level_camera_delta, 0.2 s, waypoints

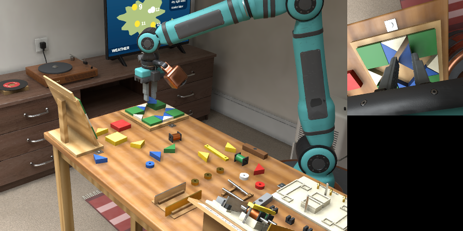R -72 640 1553, 1 100 0, 77 -1 64, 25. Base. Camera 702, 1 42 91, 100 -3 0

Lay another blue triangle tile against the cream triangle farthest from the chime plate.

R495508504500498500491 B500500500
